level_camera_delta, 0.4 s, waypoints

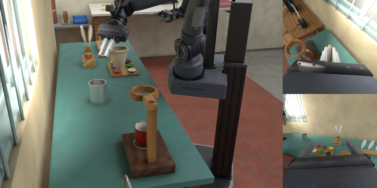R 95 436 2068, -87 7 -49, -49 -6 87, 110. L -140 373 1127, -33 67 -66, -88 3 47, 13. Base. Camera 714, 0 43 90, 100 0 0

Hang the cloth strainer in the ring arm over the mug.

R500500500500500500500 L554460361497537498487 B500500500
